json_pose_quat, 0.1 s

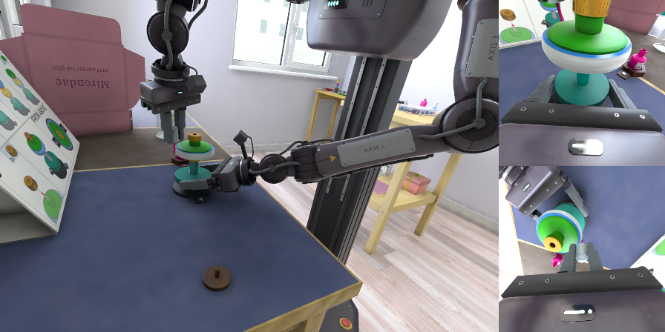R 495 -127 990, -12 -17 -98, 97 18 -15, 18. L 442 -126 877, 60 -74 -31, -78 -63 0, 90. Base. Camera 720 384 1173, -61 -68 -40, -77 62 12
{"right": {"position": [0.495, -0.127, 0.990], "rotation": [0.008, 0.630, 0.769, -0.105], "gripper": 0.018}, "left": {"position": [0.442, -0.126, 0.877], "rotation": [0.251, 0.730, -0.350, 0.530], "gripper": 0.090}, "base": [0.000, 0.000, 0.000]}

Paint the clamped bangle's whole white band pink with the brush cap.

{"right": {"position": [0.492, -0.122, 0.989], "rotation": [0.013, 0.631, 0.769, -0.104], "gripper": 0.012}, "left": {"rotation": [0.253, 0.730, -0.349, 0.530], "gripper": 0.084}}
